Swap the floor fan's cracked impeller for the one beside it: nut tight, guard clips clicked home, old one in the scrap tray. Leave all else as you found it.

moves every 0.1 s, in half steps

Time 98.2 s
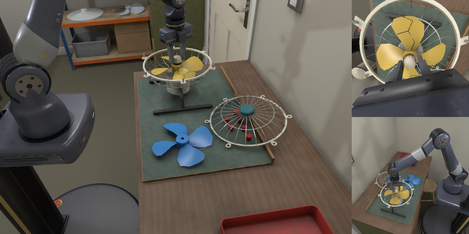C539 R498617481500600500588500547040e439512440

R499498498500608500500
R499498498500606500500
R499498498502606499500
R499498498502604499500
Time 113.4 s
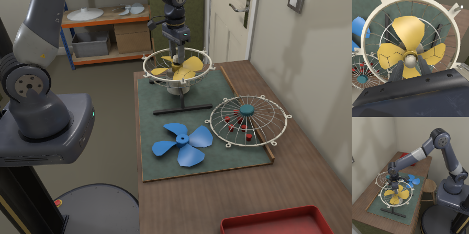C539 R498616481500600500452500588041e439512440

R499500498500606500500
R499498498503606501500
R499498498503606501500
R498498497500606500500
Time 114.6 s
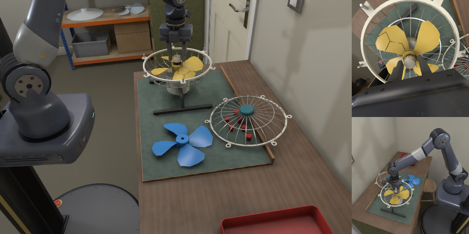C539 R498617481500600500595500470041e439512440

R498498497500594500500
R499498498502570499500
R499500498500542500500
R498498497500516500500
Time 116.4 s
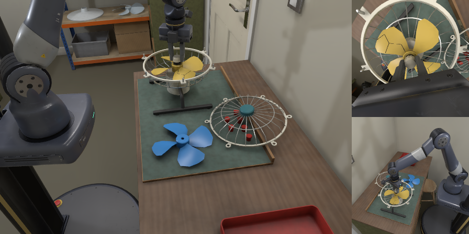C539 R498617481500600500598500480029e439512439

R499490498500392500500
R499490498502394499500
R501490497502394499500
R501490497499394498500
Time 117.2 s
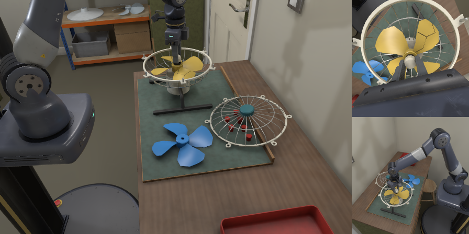C539 R498617481500600500518500598029e438512439

R499490498500392500500
R501492497500394500500
R501492497501394497500
R501492497501392497500
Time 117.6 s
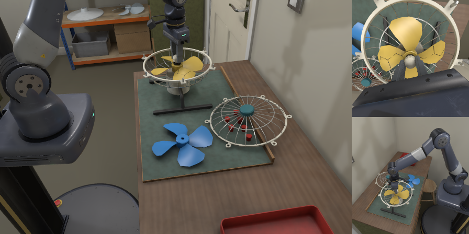C539 R498616481499600500443500582029e439512439

R499492498501392497500
R499492498501394497500
R499492498501394497500
R499492498501394497500
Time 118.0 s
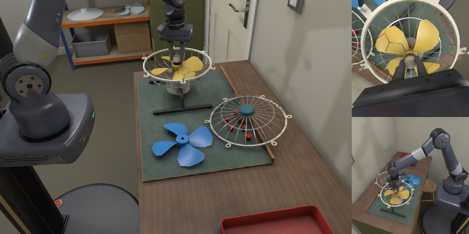C539 R498616481499600500401499516029e439512439

R499492498501392497500
R499492498501394497500
R499492498501392497500
R499492498502392499500
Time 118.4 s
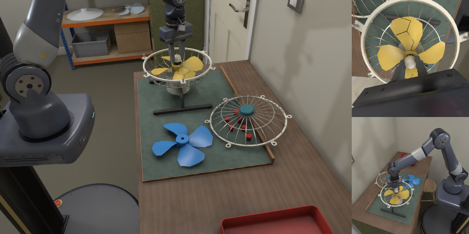C539 R498616481499600499419499441029e439512440

R499492498502394499500
R499492498502394499500
R499492498502394499500
R499492498502394499500
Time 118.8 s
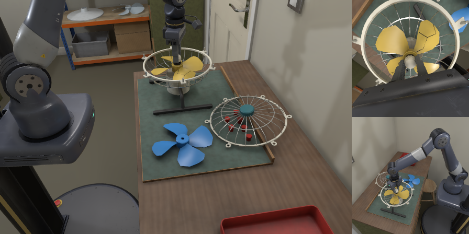C539 R498616481500600499486499401029e439512440

R499492498502408499500
R499492498502432499500
R499492498502458499500
R499492498502482499500
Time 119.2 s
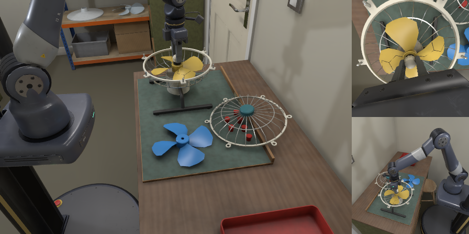C539 R498616481500600500538500407029e438512440

hold
hold
R499492498502500499511
hold
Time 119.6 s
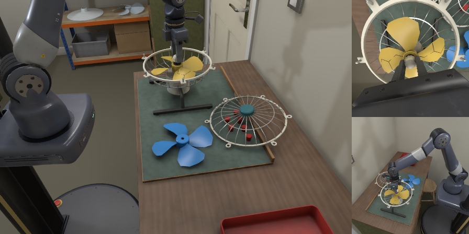C539 R498616481500600500540500408030e438512439

hold
hold
R498502497500504500500
R498502497500516500500
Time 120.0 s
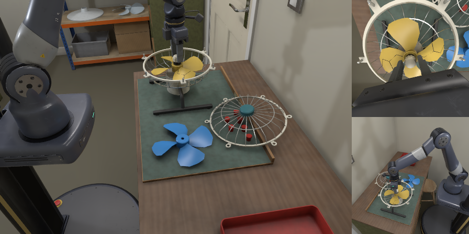C539 R498616481501600500539500408040e438511439

R498504497501536502500
R496502497501566502500
R499500498500592500500
R499498498500604500500
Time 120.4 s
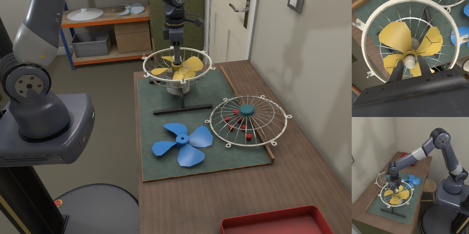C539 R498616481500600500494500400040e438512439

R499498498500606500500
R498498497501606502500
R498498497501606502500
R499498498500606500500
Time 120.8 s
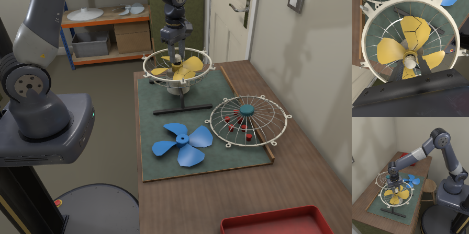C539 R498616481500600500425500434040e438512439

R499498498500608500500
R497500499500606500500
R498500497501606502500
R499498498501606502500
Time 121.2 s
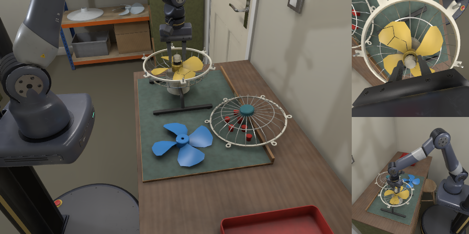C539 R498616481500600500400500507040e439512439

R499498498500608500500
R499498498500606500500
R498498497500604500500
R498498497500606500500
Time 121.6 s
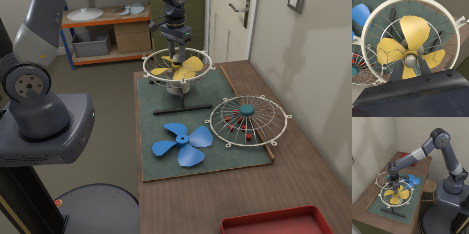C539 R498616481500600500435500576040e439512440

R497498499500608500500
R499498498503606501500
R499498498502604499500
R498498497500606500500
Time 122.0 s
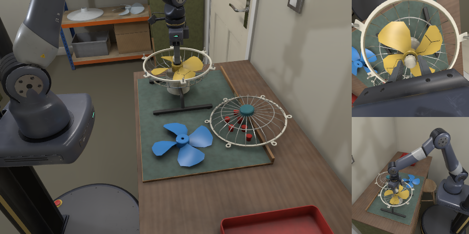C539 R498616481500600500509500600040e438512439

R497498499500608500500
R499498498501608502500
R499498498503606501500
R498500497500606500500
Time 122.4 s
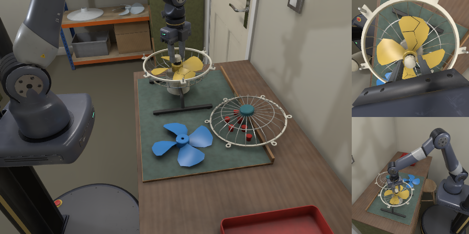C539 R498616481500600500578500563040e439512439

R498498497500606500500
R499498498500606500500
R499498498500606500500
R499498498500606500500
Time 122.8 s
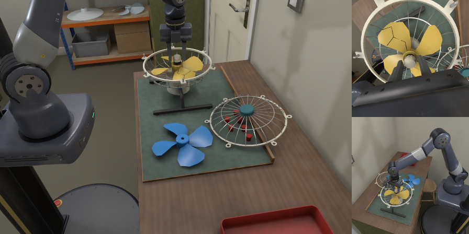C539 R498616481500600500599500489040e439512439

R499498498502602499500
R499498498502580499500
R498498497500556500500
R499498498500530500500
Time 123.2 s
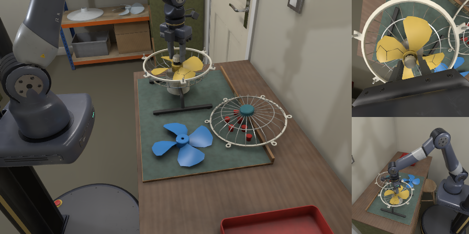C539 R498616481500600500575500434040e438512439

hold
hold
R498500497500498500460
hold
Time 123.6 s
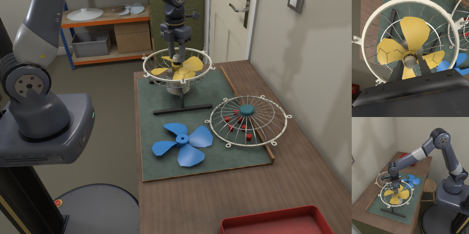C539 R498616481500600500573500431037e438512439

hold
hold
R499498498500498500500
R499494498500484500500
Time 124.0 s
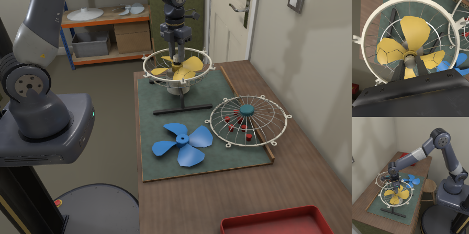C539 R498616481500600500573500432031e438512439

R499490498500464500500
R499490498500436500500
R499490498500414500500
R499490498500404500500
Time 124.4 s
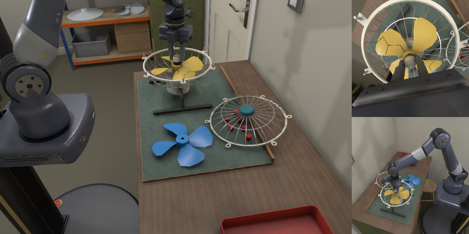C539 R498616481500600500595500470031e438512439

R499490498500404500500
R499490498499402498500
R499490498499400498500
R499490498500400500500
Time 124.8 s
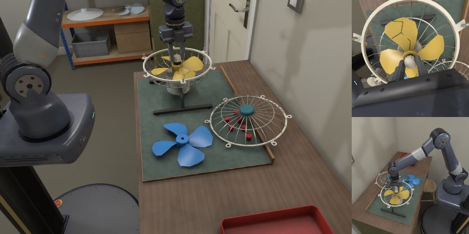C539 R498616481500600500591500541031e438512439

R499490498502400499500
R499490498501402497500
R499490498499402498500
R499490498502400499500
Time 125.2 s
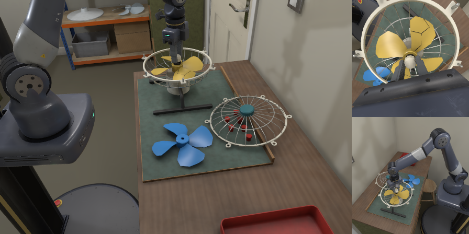C539 R498616481500600500540501592031e438512439

R499490498502402499500
R499492498501402497500
R499492498501400497500
R499492498499400498500
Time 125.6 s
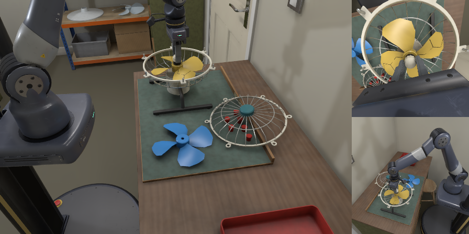C539 R498616481500600500468500595031e438512439

R498496497500404500500
R496500497500422500500
R498500497500446500500
R498500497500472500500
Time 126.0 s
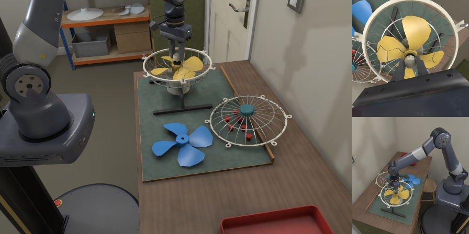C539 R498615481500600500422500562031e438511439

hold
hold
hold
R499482498
R498466497
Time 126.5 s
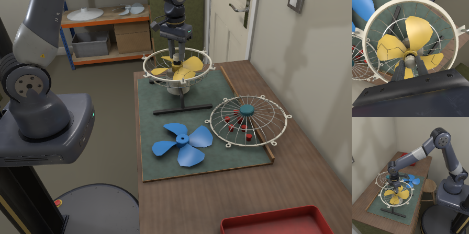C539 R498614481500600500419500559031e438511439

R490454487
R484456472
R472480447
R461506426
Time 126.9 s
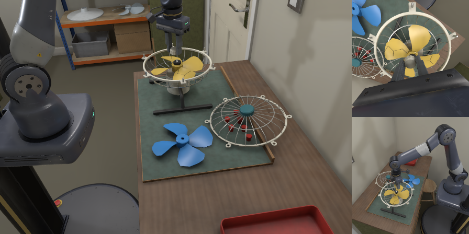C539 R495607475500600500419500559031e432506434

R453518412
R450522407
R450526407
R452530410
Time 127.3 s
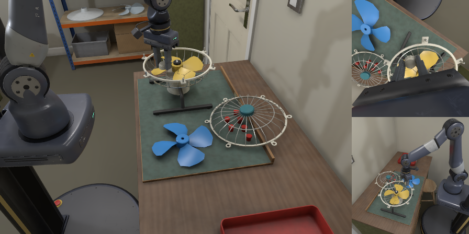C539 R485612456500600501420500559031e424501424

R455544415
R459558422
R464570431
R468578438
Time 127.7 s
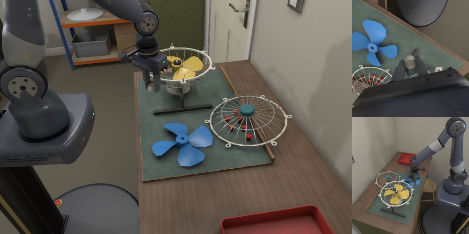C539 R476624439500600501420499559031e424500420

R470586443
R474588450
R479588462
R484586472
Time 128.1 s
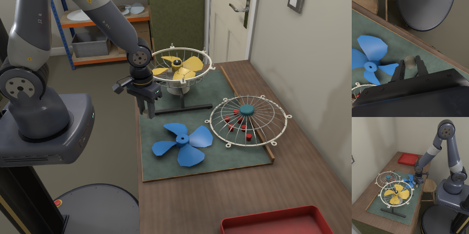C539 R470643429500600501419499559031e437506420

R491570484
R498550492
R499534498
R499522498
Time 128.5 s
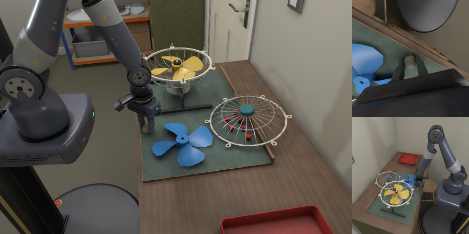C539 R469655427500600501419499559031e449514421

hold
hold
R499502498
R499500498499500498514
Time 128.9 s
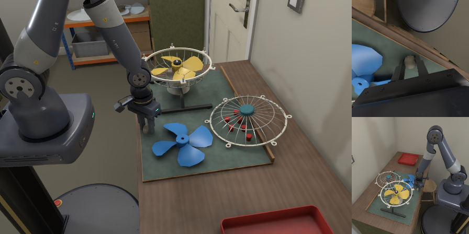C539 R469656427500600501419500559032e450514422

hold
R500498500
hold
R499494498
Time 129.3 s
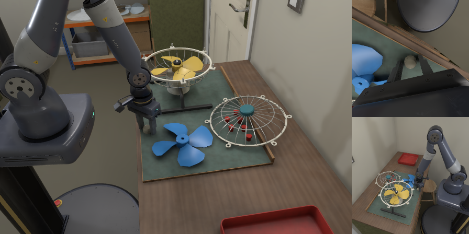C539 R469656427500600500419500559045e450514422

R499482498
R497464499
R498438501
R501416506
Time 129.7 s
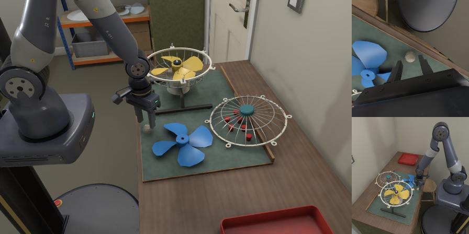C539 R469646427501600500419500559045e442509420

R511410524
R523412545
R530416557
R530420559501500502500
